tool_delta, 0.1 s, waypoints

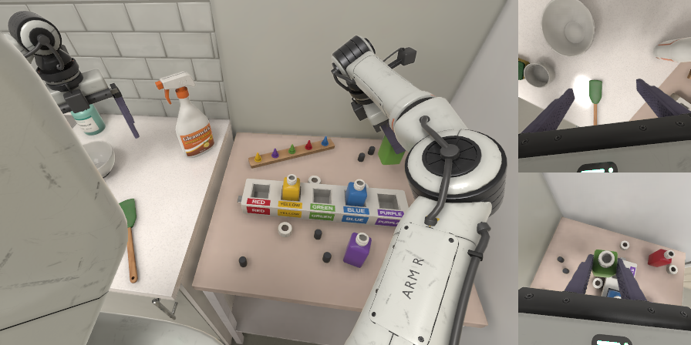R 305 471 495, 56 83 1, 1 1 -100, 45. L -397 440 491, 0 100 0, 84 0 55, 128. Base. Camera 1538, -4 76 65, 100 6 0

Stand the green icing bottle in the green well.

R457513469499500500497 L499500500 B500500500
